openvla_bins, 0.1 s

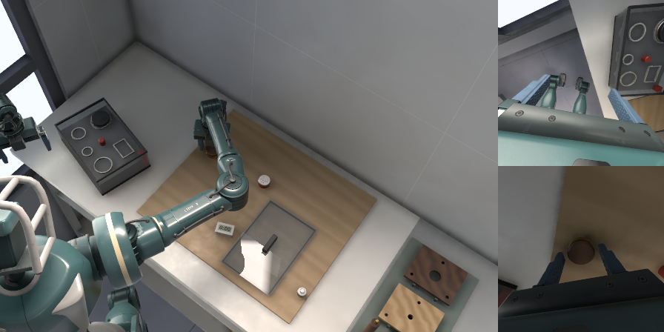R -118 -60 1830, -3 51 86, 99 11 -3, 64. L -627 -39 1578, -3 51 86, 93 -30 21, 110. Base. Camera 2386, 3 -51 -86

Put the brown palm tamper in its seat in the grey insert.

128 129 129 128 128 128 148 128 128 128 128 128 128 255 128 128 128
